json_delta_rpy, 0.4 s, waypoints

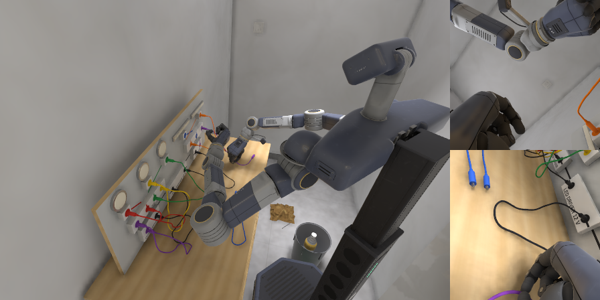R 582 68 30, 14 2 -99, -20 98 0, 0, tips 18 38 107, 19 52 108, 7 44 64, -10 43 57, -21 41 52. L 575 207 297, 98 -5 19, 5 100 0, 11, tips 17 -28 106, 17 -65 108, 6 -43 75, -10 -40 66, -21 -39 59. Base. Camera -244 697 878, 67 -45 -59, -55 -84 2

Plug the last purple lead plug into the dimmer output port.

{"right": {"position": {"x": -14.6, "y": 29.3, "z": -26.2}, "rotation": {"roll": 0.1, "pitch": -0.2, "yaw": 0.0}, "thumb": {"thumb_x": 0.2, "thumb_y": 5.2, "thumb_z": -3.0}, "index": {"index_x": 1.0, "index_y": -4.9, "index_z": -2.9}, "middle": {"middle_x": 0.0, "middle_y": 0.1, "middle_z": 0.2}, "ring": {"ring_x": -0.1, "ring_y": 0.0, "ring_z": -0.1}, "little": {"little_x": 0.4, "little_y": 0.0, "little_z": 0.1}}, "left": {"position": {"x": 0.0, "y": -0.3, "z": 0.0}, "grip": 0.12, "thumb": {"thumb_x": 0.1, "thumb_y": -0.2, "thumb_z": 0.4}, "index": {"index_x": 0.6, "index_y": -0.1, "index_z": 0.1}, "middle": {"middle_x": 0.1, "middle_y": 0.3, "middle_z": -0.5}, "ring": {"ring_x": -0.1, "ring_y": -0.1, "ring_z": -0.7}, "little": {"little_x": 0.3, "little_y": 0.0, "little_z": 0.1}}, "base": {"forward": 0.1, "left": 0.1, "turn_left": 0.0}}
